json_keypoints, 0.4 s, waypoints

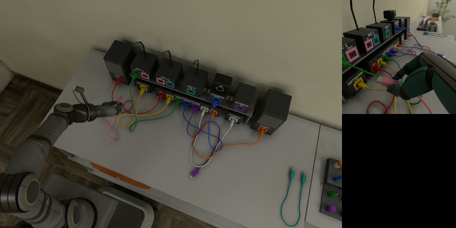R 495 21 143, 71 4 -70, 5 -100 0, 3, tips 15 27 104, 15 48 106, 5 38 52. Base. Camera 165 -349 1000, 39 17 -91, 37 -93 -1
{"arm": {"points": [409.1, 16.1, 226.9, 494.0, 32.3, 142.9, 495.3, 9.1, 142.8], "thumb": [14.7, 27.4, 104.3], "index": [15.1, 48.5, 105.7], "middle": [5.4, 38.0, 52.5]}, "base": [0.0, 0.0, 0.000]}

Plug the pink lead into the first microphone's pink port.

{"arm": {"points": [410.0, 4.4, 230.1, 495.0, 19.1, 146.1, 496.1, -0.9, 146.1], "thumb": [16.5, 42.5, 99.3], "index": [16.3, 34.2, 99.9], "middle": [5.4, 38.0, 52.4]}, "base": [0.2, 0.0, 0.000]}
